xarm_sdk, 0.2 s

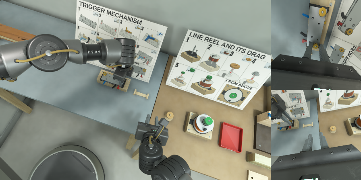R 538 -221 146, 69 32 -65, 42 -91 0, 24. L 635 11 65, 0 0 -100, 96 27 0, 23. Base. Camera 309 -231 843, 37 18 -91, 61 -79 9
right.set_servo_cartesian([538.0, -221.2, 145.7, -179.8, -49.7, 24.6])
right.set_gripper_position(182)
left.set_servo_cartesian([634.6, 10.6, 65.2, -179.9, 0.0, 105.9])
left.set_gripper_position(179)
base.move(0.0, 0.0, 0.0)

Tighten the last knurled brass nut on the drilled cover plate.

right.set_servo_cartesian([538.1, -221.6, 145.7, -179.8, -49.7, 24.6])
left.set_servo_cartesian([634.1, 10.0, 65.4, -179.9, 0.0, 132.1])
